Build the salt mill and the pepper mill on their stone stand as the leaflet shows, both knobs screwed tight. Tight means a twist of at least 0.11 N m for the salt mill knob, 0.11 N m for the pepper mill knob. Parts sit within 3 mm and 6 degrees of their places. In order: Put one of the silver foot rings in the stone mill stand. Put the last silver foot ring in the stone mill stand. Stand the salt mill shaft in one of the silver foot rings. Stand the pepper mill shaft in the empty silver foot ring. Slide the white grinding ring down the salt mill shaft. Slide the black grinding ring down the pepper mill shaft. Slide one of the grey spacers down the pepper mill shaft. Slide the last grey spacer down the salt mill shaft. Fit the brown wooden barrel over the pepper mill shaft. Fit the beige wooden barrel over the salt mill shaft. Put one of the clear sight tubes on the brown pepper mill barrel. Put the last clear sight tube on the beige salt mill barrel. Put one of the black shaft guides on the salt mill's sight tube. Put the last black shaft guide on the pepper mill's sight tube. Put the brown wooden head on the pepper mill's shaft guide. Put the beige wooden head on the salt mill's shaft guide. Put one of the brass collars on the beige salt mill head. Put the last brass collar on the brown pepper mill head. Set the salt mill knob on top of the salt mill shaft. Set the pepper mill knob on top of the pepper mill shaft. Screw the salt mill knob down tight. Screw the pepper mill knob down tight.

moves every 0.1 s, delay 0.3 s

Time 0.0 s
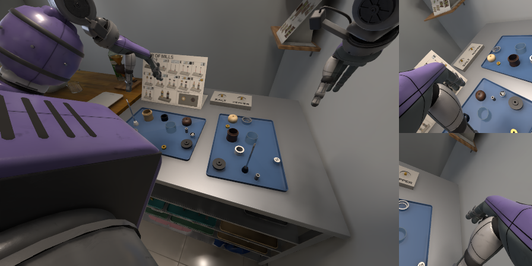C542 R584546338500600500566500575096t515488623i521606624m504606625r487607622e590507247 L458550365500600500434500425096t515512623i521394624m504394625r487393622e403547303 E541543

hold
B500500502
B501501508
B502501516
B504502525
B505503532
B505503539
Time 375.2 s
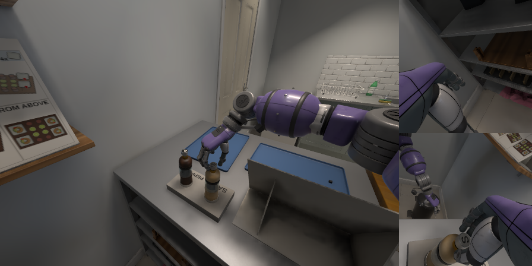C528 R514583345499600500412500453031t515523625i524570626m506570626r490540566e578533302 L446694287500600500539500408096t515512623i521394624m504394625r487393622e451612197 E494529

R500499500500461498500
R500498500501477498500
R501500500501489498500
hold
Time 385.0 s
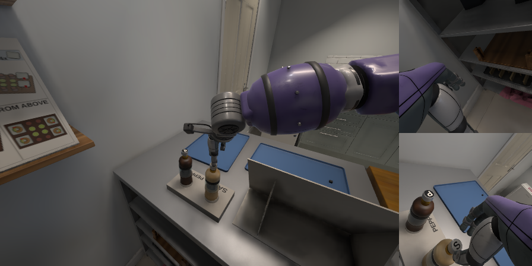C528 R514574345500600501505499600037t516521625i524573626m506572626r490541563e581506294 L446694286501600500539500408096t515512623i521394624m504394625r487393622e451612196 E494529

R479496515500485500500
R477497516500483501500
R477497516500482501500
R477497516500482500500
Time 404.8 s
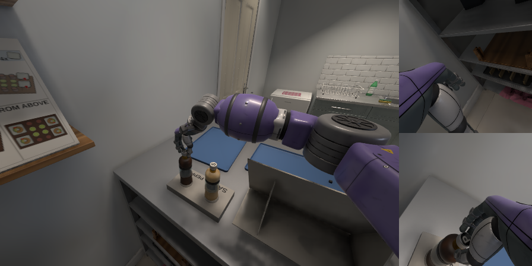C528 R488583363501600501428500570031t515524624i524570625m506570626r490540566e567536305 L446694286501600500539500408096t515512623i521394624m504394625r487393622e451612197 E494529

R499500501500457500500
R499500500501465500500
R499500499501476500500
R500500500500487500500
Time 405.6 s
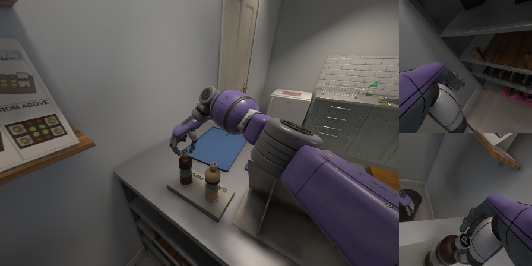C528 R488583364499600500402499479031t515524624i524570625m506570626r490540566e541539306 L446694286501600500539500408096t515512623i521394624m504394625r487393622e451612197 E494529

hold
Rt500502500i500498500m500496499
Rt500508500i500492500m500494499
Rt500504500i500491500
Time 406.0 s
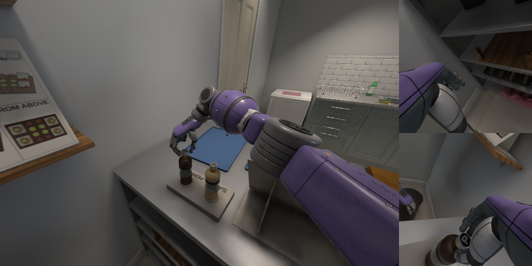C528 R488583364500600501402500479031t515524624i524570625m506570626r490540566e542539306 L446694286501600500539500408096t515512623i521394624m504394625r487393622e451612197 E494529

R500500500500501500500t500504500i500496500m500496500
Rt500499500i500501500m500496500
R500500500500501500500i500499500m500499501
R500500500500504500500t501506499i499496499m500499499
R500500501500508500500t501511497i499493498m500498498r500500497
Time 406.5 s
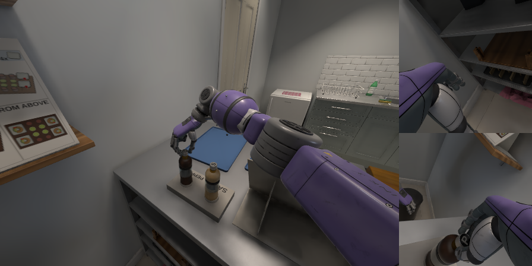C528 R488583364500600501402500480021t515528624i524564626m506564625r490540566e543539306 L446694286501600500539500408096t515512623i521394624m504394625r487393622e451612197 E494529

R500500501500517500500t501509498i499495499e531504501
R500500500500527500500t501509498i499495499m500497499r500500497
R501500499500536501500t502509498i499494499m500496499r500500497
R500500499500542501500t502511497i499493498r500500497
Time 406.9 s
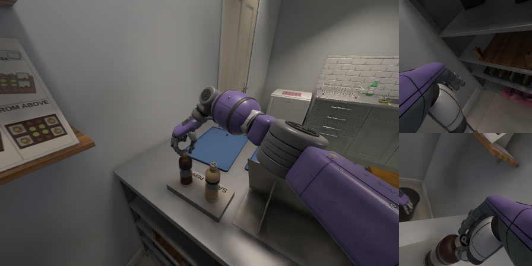C528 R488583364500600501401500489019t515529624i524563625m506564625r490540564e550541307 L446694286501600500539500408096t515512623i521394624m504394625r487393622e451612196 E494529

R499500499500545501500t502512497m500495498e529486496
R499501499500545501500t502513497r500500497
R500501499500545501500m499495498e504493499
R499500500499547501500t503513496i499493498r500501497
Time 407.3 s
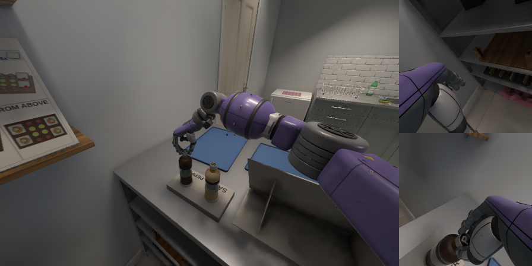C528 R488582364501600501410500543019t514529624i524562626m506564625r490540560e566538305 L446694286501600500539500408096t515512623i521394624m504394625r487393622e451612196 E494529

R499500501499550500500
R499501501500554500500
R499500500500557500500r500501499
R499500500500559499500e446494502
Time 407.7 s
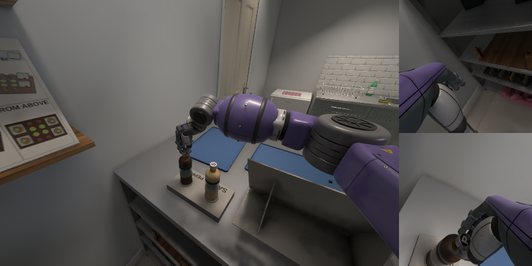C528 R488583364500600500449500586018t514530624i524562625m506563625r490540558e566536305 L446694287501600500539500408096t515512623i521394624m504394625r487393622e451612197 E494529

R499500500500558499500e439493498
R499500500500556499500t504512497r499501499
R500500499499547499500
R500500498499533499500
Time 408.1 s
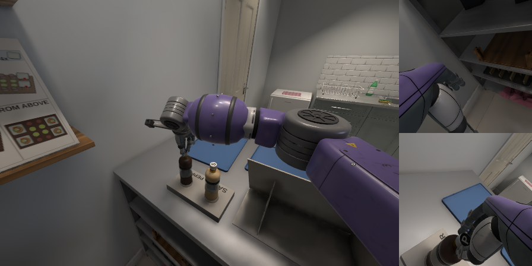C528 R488583364500600500539500592018t514530624i524562626m506563625r490542556e543533306 L446694286500600500539500408096t515512623i521394624m504394625r487393622e451612196 E494529

R500500498499519499500
hold
R500500499500502500500
hold
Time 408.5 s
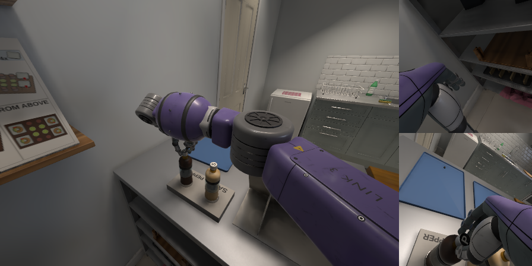C528 R488583364500600500584500554018t515530624i524562626m506563624r489543555e524535302 L446694286501600500539500408096t515512623i521394624m504394625r487393622e451612196 E494529

hold
R500500500t501508498i499495498m500497499
Rt500501500i500499500m500499500
R500500500500499500500t500499500i500501500m500501500
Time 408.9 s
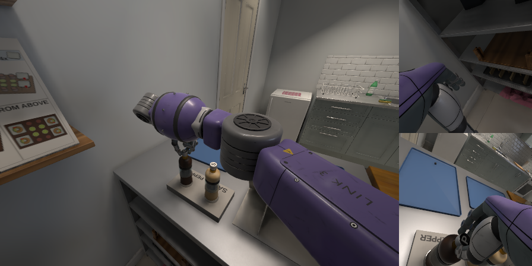C528 R488583364500600500586500551019t515529624i524562625m506563625r489543555e524535302 L446694286501600500539500408096t515512623i521394624m504394625r487393622e451612196 E494529

R500500500500498500500t500499500i500502500m500502500
R501500500500495500500t501498500i500502500m500503500
R501500500500488500500t501498500i500503500m500503500
R501500500500473500500t500496500i500504500m500503500e537494510
R500500500500459500500t500497500i500505500r500499503
R501500499499449500500m500502500r501498506
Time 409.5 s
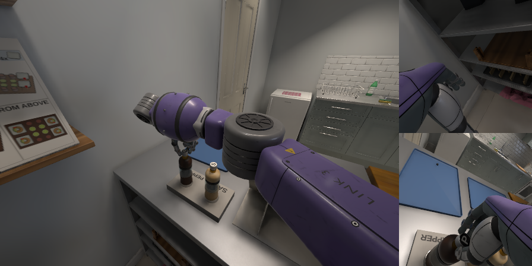C528 R488583364501600500583500556023t515527624i524565626m506566625r489543555e528535303 L446694286501600500539500408096t515512623i521394624m504394625r487393622e451612196 E494529

R501501499499443501500i499502500r501497507e560498504
R501500500499442501500r501498506
R501500500499441501500m501501501r500500505
R500500500500444501500e537508496
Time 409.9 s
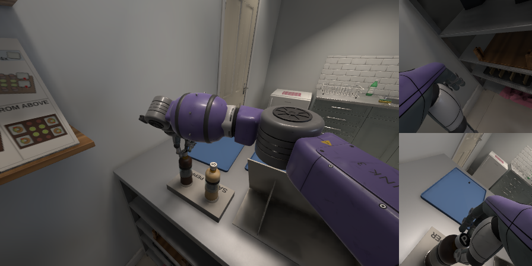C528 R488583364501600500533500594030t515524624i524570626m506568625r490541559e551533307 L446694286501600500539500408096t515512623i521394624m504394625r487393622e451612196 E494529

R500500500500449501500
R500499501500452501500r500500501
R500500502500454501500
R500500502500456501500
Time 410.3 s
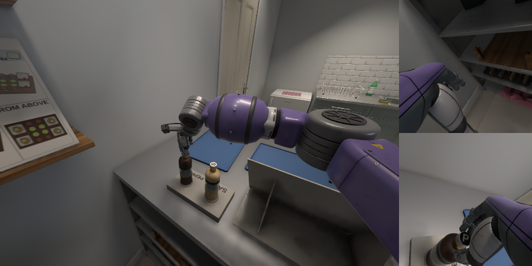C528 R488583363501600500452501588031t515524624i523570626m506570626r490540565e566535305 L446694286501600500539500408096t515512623i521394624m504394625r487393622e451612196 E494529

R500500501499456501500
R500500501500456500500
R500500501500460500500
R500500500500467500500
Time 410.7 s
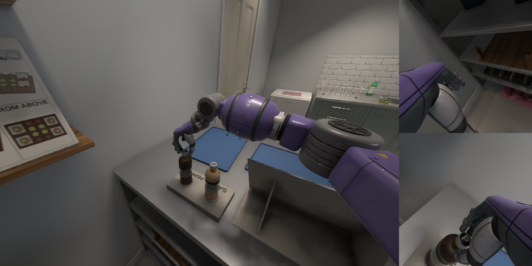C528 R488583364501600500411501546031t515524624i523570626m507570626r490540566e565540305 L446694286501600500539500408096t515512623i521394624m504394625r487393622e451612196 E494529

R500500499501479500500
R500500499501489500500
R501500500500496499500
R500500501
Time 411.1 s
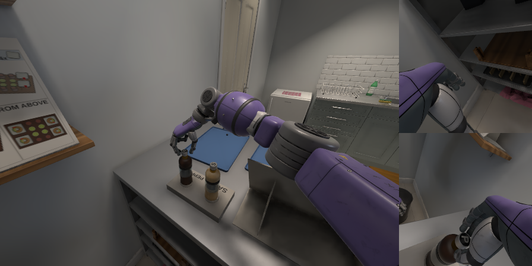C528 R488582364499600500401499485031t515524624i523570626m507570626r490540566e545540306 L446694286501600500539500408096t515512623i521394624m504394625r487393622e451612196 E494529

hold
hold
Rt500504500i500495500m500495500
R500500500500501500500t500505500i500494500m500494500
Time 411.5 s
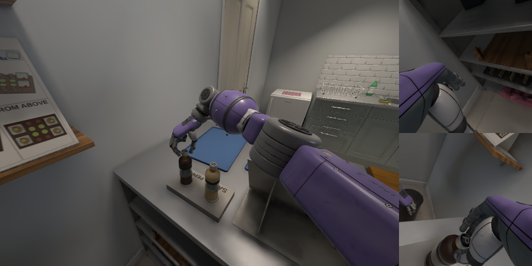C528 R488583363500600500402500479031t515524624i523570626m507570626r490540566e541539306 L446694286501600500539500408096t515512623i521394624m504394625r487393622e451612196 E494529

Ri500494500m500494500
Rt500504500i500494499m500494499
Rt500499500i500498500m500498499
R501500500500501500500t500505499i500498499m500497499r500500499
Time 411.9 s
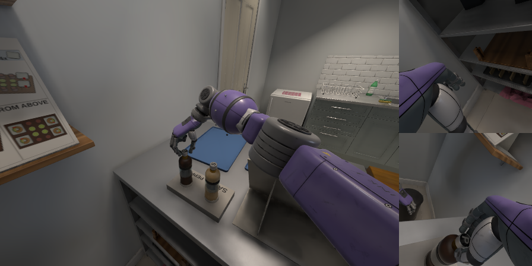C528 R488582364500600500402500480025t515526624i523566626m507566626r490540566e541539306 L446694286501600500539500408096t515512623i521394624m504394625r487393622e451612196 E494529

R501500500500504500500t501511497i499496499m499495498r500500497
R500500500500508500500t501515496i499494498m499493497
R500500500500517500500t501513496r500500497e532504501
R500500500500526500500t501513496i499493498m500492497r500500497
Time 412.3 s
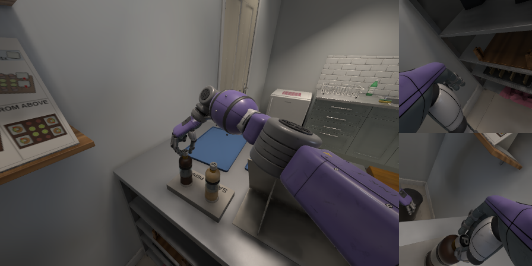C528 R488583364500600500402500481020t515528624i524562625m507564626r490540565e544540306 L446694286501600500539500408096t515512623i521394624m504394625r487393622e451612196 E494529

R501500500500536500500
R500500500500542501500r500500497
R500500499501544501500r500501497e530487496
R499500499500544501500
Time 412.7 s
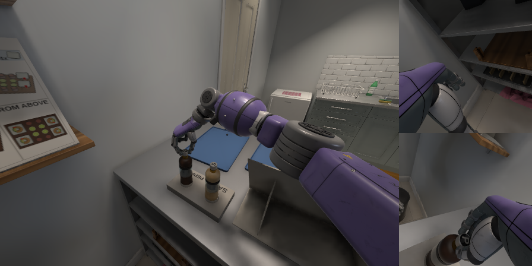C528 R488583364501600500400501505018t515530624i523562625m506563625r490540562e555541307 L446694286501600500539500408096t515512623i521394624m504394625r487393622e451612196 E494529

R499500499500544501500e505492499
R499500500500548500500r500501498
R499500500500553500500
R499500501500556500500
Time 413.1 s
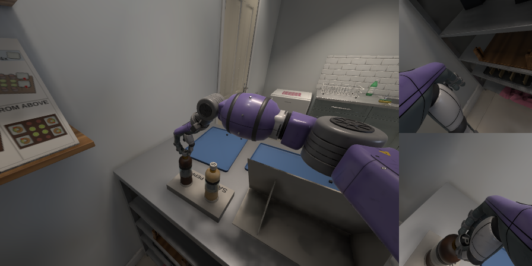C528 R488583364501600500422500563018t514530624i523561625m506563625r490541558e567537305 L446694286501600500539500408096t515512623i521394624m504394625r487393622e451612197 E494529

R499500501500559500500t502513496r500501499
R500500500500559500500e447496502
R500500500500559499500e440494498
R500500500500555499500
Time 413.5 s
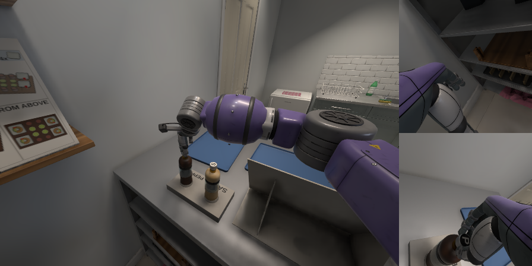C528 R488583364500600500497500600018t514530624i523561625m506563625r490542556e555534307 L446694286501600500539500408096t515512623i521394624m504394625r487393622e451612196 E494529

R499500499499547499500
R499500498499532499500
R500500498499519499500
hold
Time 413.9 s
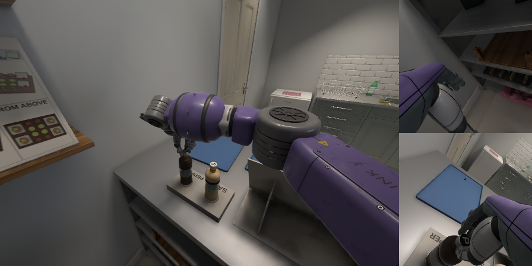C528 R488582364499600501572500570018t514529624i523561625m506563625r490543556e531534304 L446694286501600500539500408096t515512623i521394624m504394625r487393622e451612196 E494529

R500500499500502500500
hold
hold
Rt502507498i500497499m500496498
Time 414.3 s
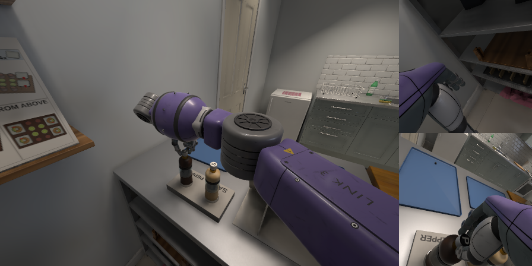C528 R488583364500600500586500551018t514529624i523561625m506563625r490543556e524535302 L446694286501600500539500408096t515512623i521394624m504394625r487393622e451612196 E494529

R500499499500499500500t500501500i500499500m500499500
Rt500499500i500501500m500501500
R500500500500499500500t500499500i500502500m500502500
R500500499500495500500t500498500i500503500m500502500
R500500499500489500500t500498500i500503500m500503500
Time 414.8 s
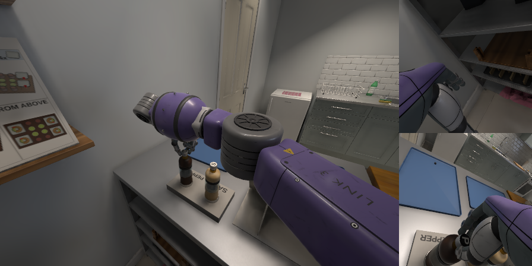C528 R488583363500600500586500551019t515529624i524561625m507563625r490543556e524535302 L446694286501600500539500408096t515512623i521394624m504394625r487393622e451612196 E494529

R501499500500474500500t500497500i500503500m500503500e535493509
R501500501500459500500t500498500i500504500m500504500r500499502
R501500500499449500500i500504500r500499505
R501501499499444501500r500499505e559499504
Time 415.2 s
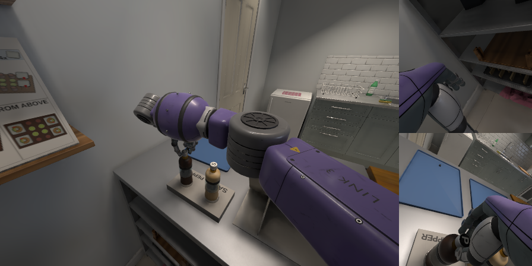C528 R488582363500600500578500562025t514526624i524565625m507567626r490543556e532533304 L446694286501600500539500408096t515512623i521394624m504394625r487393622e451612196 E494529

R500500499499441501500r500499506
R500500499500441501500r500499505
R500501500500445501500r500499504e537507496
R501500501500448501500
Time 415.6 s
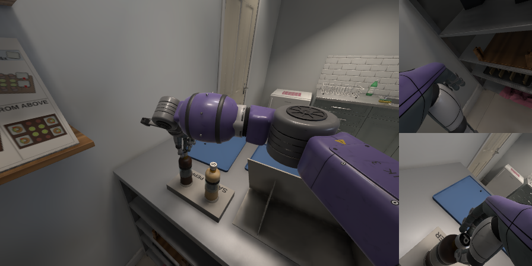C528 R488583363501600500513500599030t514525624i524569625m507570626r490542561e556533306 L446694286501600500539500408096t515512623i521394624m504394625r487393622e451612196 E494529

R501499501500453501500t501499500
R501499501500455501500r500500501
R500500502500455501500
R499500501499455501500
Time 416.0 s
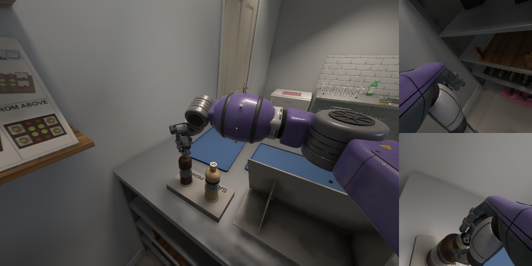C528 R488583363501600500445501583030t514524624i524569625m507570626r490541565e566535305 L446694286501600500539500408096t515512623i521394624m504394625r487393622e451612196 E494529

R500500501500456500500
R500500501500460500500
R499501500500467500500
R499500500501478500500
